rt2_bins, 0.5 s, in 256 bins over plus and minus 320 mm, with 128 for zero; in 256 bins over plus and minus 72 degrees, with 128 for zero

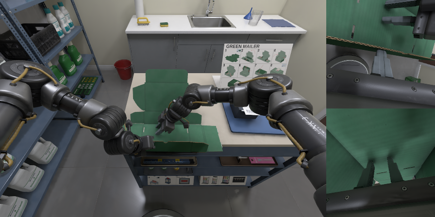R 538 25 898, 2 51 -86, -100 2 0, 30. L 423 53 946, 39 -39 -84, -2 -91 41, 0. Base. Head 0 48. Camera 126 -1 1521, 67 0 -74, 0 -100 0

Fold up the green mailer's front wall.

0 128 128 128 128 128 128 186 143 127 120 136 125 129 255 128 128 128 128 128
